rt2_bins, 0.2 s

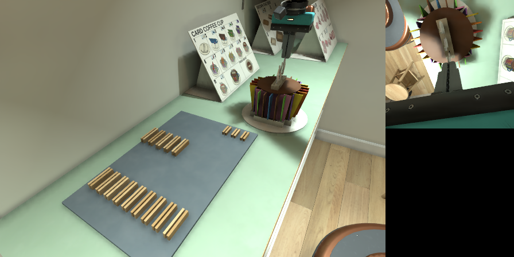R 485 -386 215, 0 0 -100, 97 -22 0, 2. Camera 502 420 462, 31 -76 -57, -94 -34 -5

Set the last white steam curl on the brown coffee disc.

0 128 129 123 128 128 128 255
